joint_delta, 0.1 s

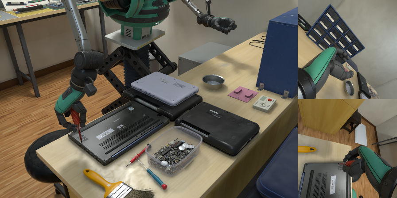R joints 12 123 -57 100 -79 57 -60, 203 -651 90, 4 22 -98, -65 -74 -19, 10, tips 15 32 124, 24 58 125, 6 56 125, -10 43 56, -22 42 51. L joints -66 59 31 137 41 22 95, 363 212 207, 37 -93 -2, -93 -36 -3, 42, tips 15 -18 124, 23 -75 126, 6 -75 125, -10 -40 66, -21 -39 60. Torso joints 228. Base. Camera 765 -1092 584, -47 72 -51, 84 54 -2

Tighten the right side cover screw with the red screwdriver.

R484463531432591591620491t502516495i499491497m500496498r500500500l500500500 L501500500501500499499501t500500500i500500500m500500500r500500500l500500500 B500500500
